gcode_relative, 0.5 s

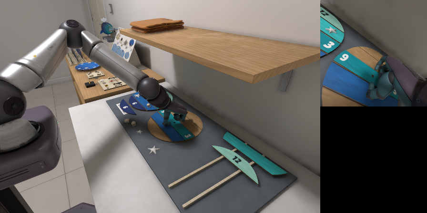R 587 -11 12, 1 0 -100, 100 -6 1, 26, tips 17 19 106, 16 75 108, 6 44 65, -10 42 58, -21 41 53. Base. Camera 224 -547 492, 41 75 -52, 86 -50 -4

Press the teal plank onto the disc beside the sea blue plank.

G91 G1 X0.1 Y0.1 Z2.4 A0.0 B0.0 C0.0 S31.4
M100 (thumb) 0.9 -0.8 0.7
M100 (index) -0.1 -1.1 0.1
M100 (middle) 0.0 -0.5 4.5
M100 (ring) 0.4 -0.5 3.5
M100 (little) -0.2 -1.0 3.5
